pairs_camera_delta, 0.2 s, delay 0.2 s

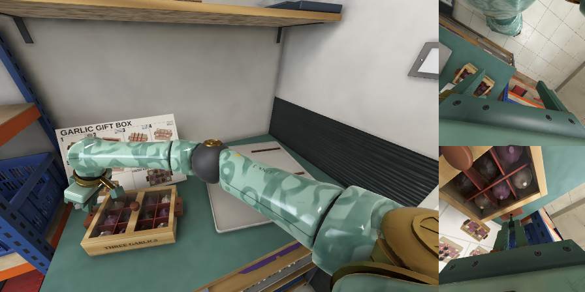R -388 176 503, -42 75 51, -10 52 -85, 13. L -260 111 43, 0 85 53, -76 34 -55, 110. Base. Head -40 32. Camera 534, 0 -85 -53

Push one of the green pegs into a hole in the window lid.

R: position x=-12 y=+5 z=+3 rotation rx=+0.4 ry=-0.6 rz=+0.1 grip=-13 | L: position x=+1 y=+0 z=+0 | base forward=+0 left=+0 turn_left=+0.0
